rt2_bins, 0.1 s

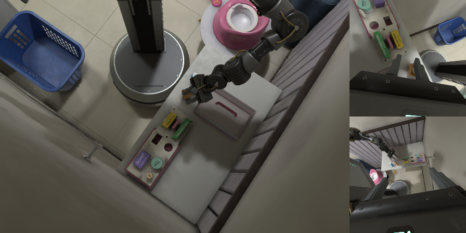R 337 -270 706, 37 60 -71, 85 -52 0, 110. L 421 215 146, 19 -57 -80, -95 -31 -1, 35. Base. Camera 730 143 1445, -17 1 -99, 2 100 1

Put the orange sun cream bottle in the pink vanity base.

0 128 128 128 128 128 128 0 118 135 125 129 129 122 175 128 128 128
